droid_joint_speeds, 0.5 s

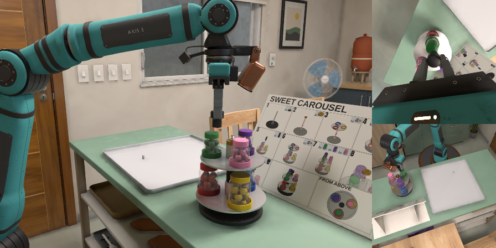R joints 30 11 70 0 99 -5, 661 -350 257, 0 1 -100, 43 90 1, 32. Camera 328 -1010 400, 34 91 -23, 94 -35 0

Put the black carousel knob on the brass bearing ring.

[0.02, 0.08, -0.10, 0.00, 0.02, -0.02, 0.80]
